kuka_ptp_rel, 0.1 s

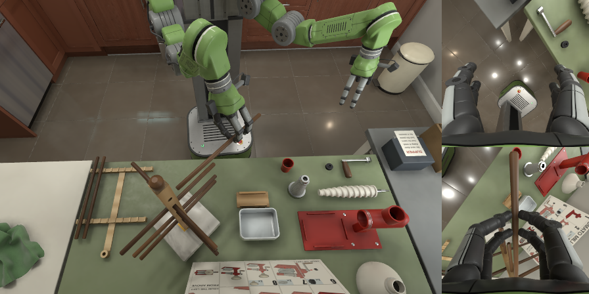R joints -18 24 47 67 122 157 96, 604 10 320, 30 25 -92, 71 59 39, 7, tips 18 -12 146, 18 12 146, -18 11 146, -18 -12 146. L joints 43 -21 83 61 123 145 -145, 402 489 210, 15 13 -98, 71 -71 2, 126, tips 18 74 147, 18 -74 147, -18 -74 147, -18 74 147. Torso joints 691. Base. Camera 953 -60 854, -50 4 -86, 11 99 -2

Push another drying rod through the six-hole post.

R: PTP_REL {A1 0.17, A2 0.37, A3 -0.37, A4 -0.09, A5 0.25, A6 -0.22, A7 0.05}
R: GRIP(0.0)
